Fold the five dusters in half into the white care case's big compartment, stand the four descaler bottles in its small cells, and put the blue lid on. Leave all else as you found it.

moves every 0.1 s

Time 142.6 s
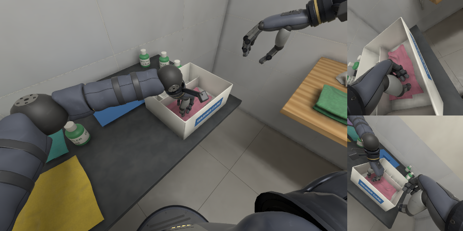C550 R563555356485598510419482556038t515520624i521573625m504573625r488575622l472576610e629541278 L511608346493599489445487417013t515467624i521437626m504440625r488439622l472436609e426559300 E485550

L498478506502485499500t500503500i500499499m500497500r500497500l500497500
L498484506503483499500e505488502
L498484506503482499500t500503500i500497500m500497500r500497500l500497500e506487502
L498484504503483499500e506486502
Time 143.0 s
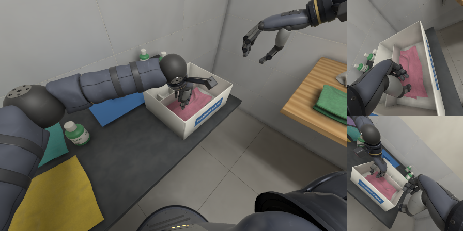C550 R563555356485598510419482556038t515520624i521573625m504573625r488575622l472576610e629541278 L510601349497600492463491407018t515470624i521437625m504437625r488436622l472434609e427554301 E485550

L498482503504483499500t500504500i500496500m500496500r500496500l501497500e506488502
L497480502504483500500e507486501
L496477501505483500500t500504500i500497500m500496500r500497500l500497500
L495475499505483500500t500503500i500497500m500497500r500497500l500497500e507477500
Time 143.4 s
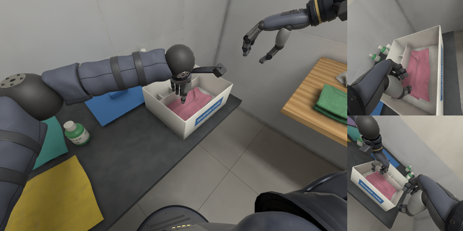C550 R563554356485598510419482556038t515520624i521573625m504573625r488575622l472576610e629541278 L509593350499600497488497401025t515473624i521433625m504433625r488432622l473431609e429548301 E485550

L495473499505484500500t500504500i500496500m500496500r500496500l500496500e508470499
L494473498505484501500t500504500l500496500e507473498
L493474496505484501500t500504500i500496500m500496500r500497500l500496500e508479498
L495477496505487501500r500498500e507483498
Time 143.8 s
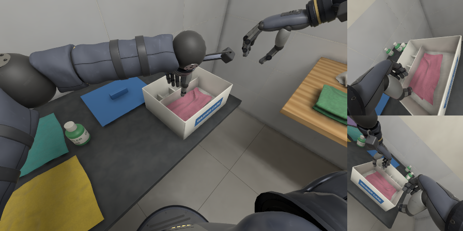C550 R563555356485598510419482556038t515520624i521573625m504573625r488575622l472576610e629541278 L506580350498600505515505401035t515478624i521428625m504428625r488428622l473426610e432537301 E485550

L496484497504491501500e505482497
L498491499502495500500e503488498
Le501495499
hold
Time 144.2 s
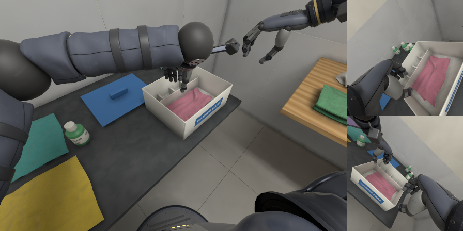C550 R563555356485598510419482556038t515520624i521573625m504573625r488575622l472576610e629541278 L505576349498600509524509403038t515479624i521426625m504426625r488426622l473424610e434533300 E485550

hold
R500499500
R500495500e500494500 L500496499e500496500
R500489500e500487500 L499489499e500489500
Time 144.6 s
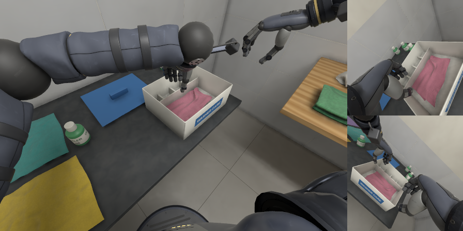C550 R563555356485598510419482556038t515520624i521573625m504573625r488575622l472576610e629541278 L505576349498600509524509403038t515479624i521426625m504426625r488426622l473424610e434533300 E485550

R500481499e500481500 L499481500e500482500
R500476499e500477500 L499476500e501478500
R499471500e499474501 L500471500e501475499
R499476500e499477501 L500476500e501478500
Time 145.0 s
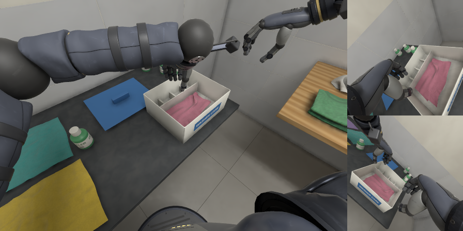C550 R563554356485598510419482556038t515520624i521573625m504573625r488575622l472576610e629539278 L505575349497600509524509403038t515479624i521426625m504426625r488426622l473424610e434531300 E485550

R500479500e500479500 L500479500e501479500
R500481500e500480500 L500481500e500480500
R500481500e500481500 L500480499e500480500
R500481499e500481500 L500481499e500481500
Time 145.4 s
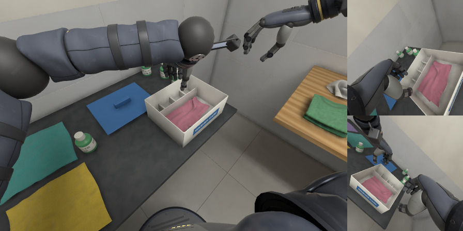C550 R563553357485598510419482556038t515520624i521573625m504573625r488575622l472576610e629540278 L505574349497600509524509403038t515479624i521426625m504426625r488426622l473424610e434532300 E485550

R500480499e500481500 L500481500e500481500
R500481500e500481500 L500481500e501481500
R500485500e500483500 L500485500e500483501
R500491500e501489500 L500492500e500488501
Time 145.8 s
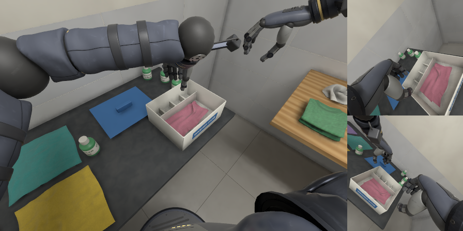C550 R563553356485598510419482556038t515520624i521573625m504573625r488575622l472576610e629540278 L505575349498600509524509403038t515479624i521426625m504426625r488426622l473424610e434532300 E485550

hold
hold
L499500500
hold
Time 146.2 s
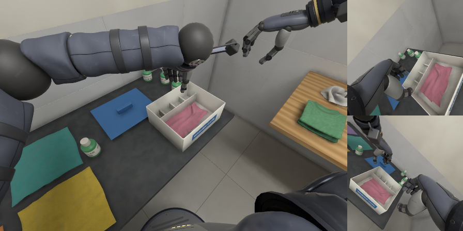C550 R563555356485598510419482556038t515520624i521573625m504573625r488575622l472576610e629541277 L505576349498600509524509403038t515479624i521426625m504426625r488426622l473424610e434533300 E485550

hold
B500500505
B500500516
R499500500 B500500531
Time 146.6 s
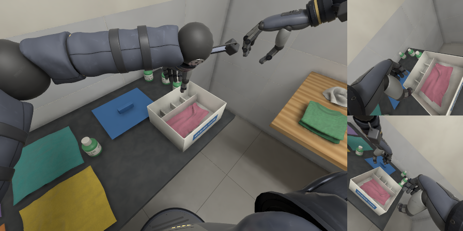C550 R563555357485598510419482556038t515520624i521573625m504573625r488575622l472576610e628541278 L505576349497600509524509403038t515479624i521426625m504426625r488426622l473424610e433533300 E485550

R497500501 B500500545
L497500500 B500500556
L497499500 B500500565
R498499500 L498499500 B500500571
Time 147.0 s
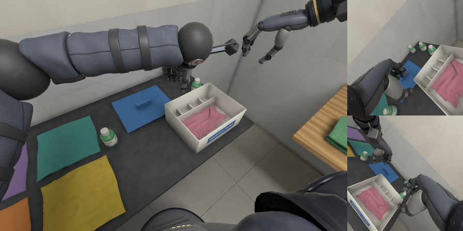C550 R563555357485598510419482556038t515520624i521573625m504573625r488575622l472576610e629541278 L505576349497600509524509403038t515479624i521426625m504426625r488426622l473424610e433533300 E485550

B500500575
B500500576
B500500573
B500500567
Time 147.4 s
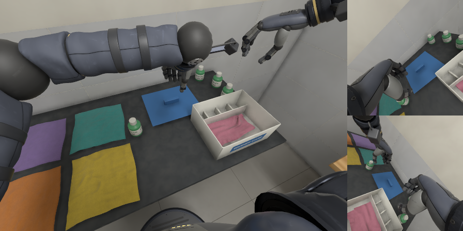C550 R562555357485598510419482556038t515520624i521573625m504573625r488575622l472576610e629540278 L505576349498600509524509403038t515479624i521426625m504426625r488426622l473424610e433533300 E485550

L500500499 B500500559
R501500499 B500500548
B500500536
R502500499 B500500521
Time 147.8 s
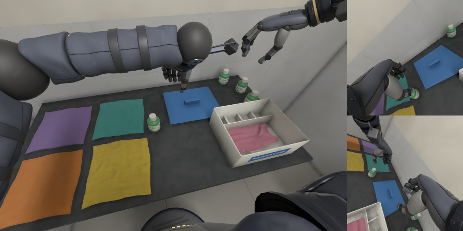C550 R563555357485598510419482556038t515520624i521573625m504573625r488575622l472576610e628540279 L505576349498600509524509403038t515479624i521426625m504426625r488426622l473424610e433533299 E485550

L502499499
R502499498 L503499499
hold
hold
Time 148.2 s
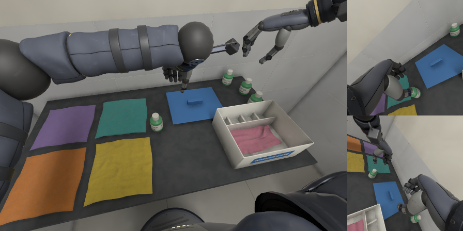C550 R563555356485598510419482556038t515520624i521573625m504573625r488575622l472576610e629541278 L505576349498600509524509403038t515479624i521426625m504426625r488426622l473424610e433533300 E485550

R499500500
hold
hold
L500500500
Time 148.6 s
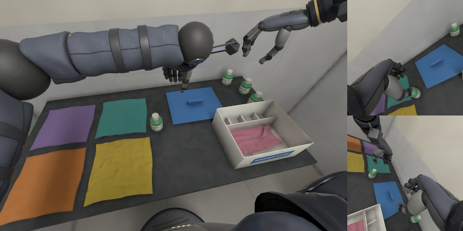C550 R563555356485598510419482556038t515520624i521573625m504573625r488575622l472576610e629541277 L505576349498600509524509403038t515479624i521426625m504426625r488426622l473424610e434533300 E485550

hold
hold
L494502497
L487505493500501500500t500501500r500499500l500499500
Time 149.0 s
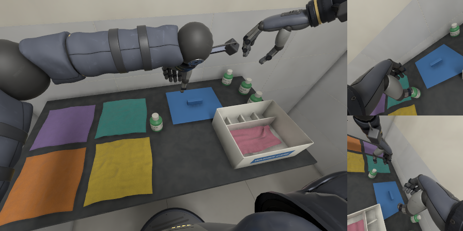C550 R563555356485598510419482556038t515520624i521573625m504573625r488575622l472576610e629541277 L505576349498600509524509403038t515479624i521426625m504426625r488426622l473424610e433533300 E485550

L479508489
L472511485500502499500i500499500m500499500r500499500
L465514481499502499500t500501500
L460516479499502500500t500501500i500499500m500499500r500499500l500499500e455506487
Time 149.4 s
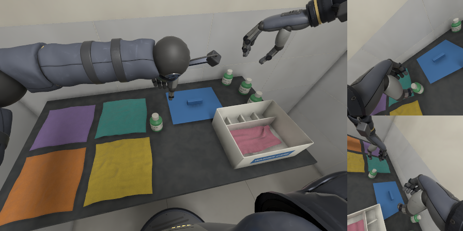C550 R563555356485598510419482556038t515520624i521573625m504573625r488575622l472576610e629541277 L495580344499600509522509403039t515480624i521426625m504426625r488425622l473424610e419536298 E485550

L457517478499503500500m500499500
L457517477499503500500t500502500i500499500m500499500r500498500l500498500
L457517477499503500500r500499500
L457517477499502500500i500499500m500499500r500499500e455510473
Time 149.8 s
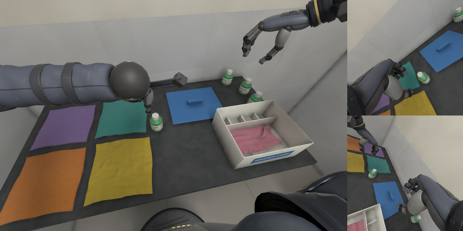C550 R563555356485598510419482556038t515520624i521573625m504573625r488575622l472576610e629541277 L477587335499600508518508402041t515481624i521425625m504425625r488424622l472422610e400540289 E485550

L457517477499502499500i500499500e455510468
L457518477499503499500t501501500i500499500m500499500r500499500l500499500e458511464
L457518477499503500500i500499500m500499500e459511460
L457517478499503500500t500502500i500499500m500499500r500498500l500499500e462512456
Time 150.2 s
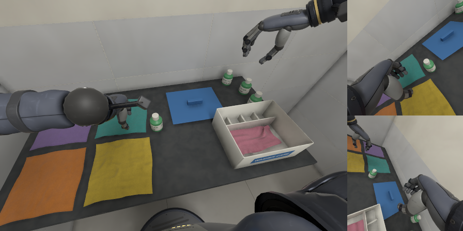C550 R563555356485598510419482556038t515520624i521573625m504573625r488575622l472576610e629541277 L457596324501600507514507401044t515483624i521424625m504424625r487423622l472421610e381545274 E485550

L458517478i500499500m500499500e464511452
L458517477500502500500i500498500m500499500l500499500e466511446
L457517477500503500500m500499500e471511441
L457517477499503499500t500501500m500499500r500499500l500498500e476509437
